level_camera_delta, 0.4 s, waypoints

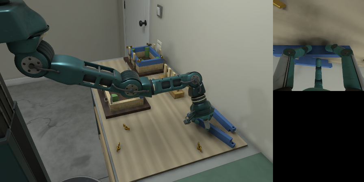R 309 663 703, 32 92 22, -13 -18 97, 46, tips 0 -31 153, 27 16 153, -27 16 153. Base. Camera 709, -1 56 83, 100 2 0

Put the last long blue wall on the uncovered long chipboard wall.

R501513499500500500499i500500500m500500500 B500500500
